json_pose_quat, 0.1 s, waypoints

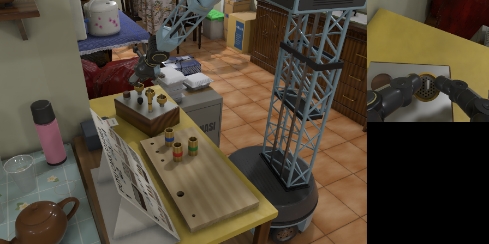R 715 -79 963, 26 -61 -75, -87 -48 8, 16, tips 0 -20 176, 30 124 158, 0 19 178, -30 121 160. Camera 828 1239 1595, -20 -81 -55, -97 24 -1
{"arm": {"position": [0.715, -0.079, 0.963], "rotation": [0.212, 0.814, -0.461, 0.282], "gripper": 0.016, "thumb": [0.000, -0.020, 0.176], "index": [0.030, 0.124, 0.158], "middle": [0.000, 0.019, 0.178], "ring": [-0.030, 0.121, 0.160]}}

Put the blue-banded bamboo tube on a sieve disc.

{"arm": {"position": [0.718, -0.069, 0.993], "rotation": [0.213, 0.813, -0.463, 0.282], "gripper": 0.038, "thumb": [0.000, -0.033, 0.176], "index": [0.030, 0.125, 0.157], "middle": [0.000, 0.030, 0.178], "ring": [-0.030, 0.125, 0.158]}}
